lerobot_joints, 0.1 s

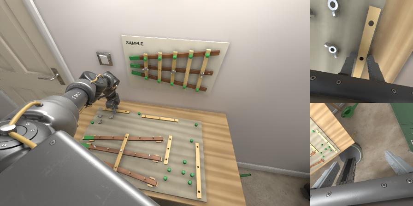R joints -29 140 46 109 -77 41 146, 453 -358 539, 0 0 -100, 0 -100 0, 110. L joints 64 41 -117 25 -48 28 23, 508 629 27, 1 0 -100, 92 40 1, 31. Torso joints 925. Base. Head 33 47. Camera 117 43 781, 58 37 -73, 54 -84 0
{"right_j1.pos": -29.3, "right_j2.pos": 140.1, "right_j3.pos": 45.5, "right_j4.pos": 109.4, "right_j5.pos": -77.2, "right_j6.pos": 40.5, "right_j7.pos": 146.1, "right_grip.pos": 100, "left_j1.pos": 63.7, "left_j2.pos": 41.5, "left_j3.pos": -117.1, "left_j4.pos": 24.8, "left_j5.pos": -48.4, "left_j6.pos": 28.0, "left_j7.pos": 22.6, "left_grip.pos": 28, "t1.pos": 925.0, "forward.pos": 0.0, "left.pos": 0.0, "turn_left.pos": 0.0, "pan.pos": 32.7, "tilt.pos": 46.6}

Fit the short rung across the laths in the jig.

{"right_j1.pos": -29.3, "right_j2.pos": 140.1, "right_j3.pos": 45.5, "right_j4.pos": 109.4, "right_j5.pos": -77.2, "right_j6.pos": 40.6, "right_j7.pos": 146.1, "right_grip.pos": 100, "left_j1.pos": 63.8, "left_j2.pos": 41.5, "left_j3.pos": -117.1, "left_j4.pos": 24.8, "left_j5.pos": -48.4, "left_j6.pos": 27.9, "left_j7.pos": 22.6, "left_grip.pos": 0, "t1.pos": 925.0, "forward.pos": 0.1, "left.pos": 0.0, "turn_left.pos": 0.0, "pan.pos": 32.7, "tilt.pos": 46.6}
